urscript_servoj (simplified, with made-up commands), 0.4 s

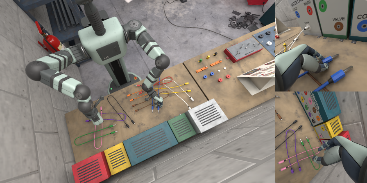R joints 138 27 48 96 69 -25 -40, 492 -224 320, -40 -21 -89, 90 8 -42, 12, tips 13 22 105, 13 56 105, 5 37 62, -8 34 56. L joints 88 15 39 96 54 55 66, 533 185 13, 49 -27 -83, -53 -85 -4, 5, tips 13 -27 105, 13 -53 105, 6 -36 63, -8 -34 55. Torso joints 794. Base. Camera 732 -5 1092, -35 8 -93, 41 91 -8
right: servoj([2.4138, 0.4704, 0.8310, 1.6677, 1.2088, -0.4394, -0.6983])
right: rq_move(218)
right: set_thumb([0.013, 0.022, 0.105])
right: set_index([0.013, 0.056, 0.105])
right: set_middle([0.005, 0.037, 0.062])
right: set_ring([-0.008, 0.034, 0.056])
left: servoj([1.5393, 0.2599, 0.6723, 1.6717, 0.9376, 0.9675, 1.1579])
left: rq_move(238)
left: set_thumb([0.013, -0.027, 0.105])
left: set_index([0.013, -0.053, 0.105])
left: set_middle([0.006, -0.036, 0.063])
left: set_ring([-0.008, -0.034, 0.055])
set_torso([0.794])
set_base([0.000, 0.000, 0.0000])

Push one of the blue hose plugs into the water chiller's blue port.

right: servoj([2.4156, 0.4714, 0.8318, 1.6704, 1.2096, -0.4393, -0.6971])
right: set_index([0.013, 0.056, 0.106])
right: set_middle([0.004, 0.037, 0.062])
right: set_ring([-0.008, 0.033, 0.056])
left: servoj([1.6010, 0.2897, 0.7125, 1.7526, 1.0311, 0.9595, 1.2062])
left: rq_move(255)
left: set_thumb([0.014, -0.039, 0.100])
left: set_index([0.015, -0.041, 0.101])
left: set_middle([0.006, -0.036, 0.060])
left: set_ring([-0.008, -0.034, 0.052])
set_base([0.000, 0.000, -0.0002])
